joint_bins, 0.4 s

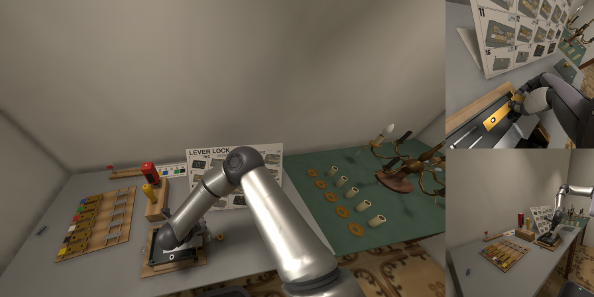R joints 104 -7 50 109 79 76 15, 375 57 869, 22 22 -95, 30 -94 -15, 6, tips 13 28 105, 13 55 105, 5 38 53, -8 36 47. Torso joints 831. Base. Camera 133 -15 1510, 72 -13 -68, -17 -98 0

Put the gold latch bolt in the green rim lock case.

123 125 125 124 125 126 130 0 128 128 128 128 128 128 128 128 128 128 128 128 128 128 128 128
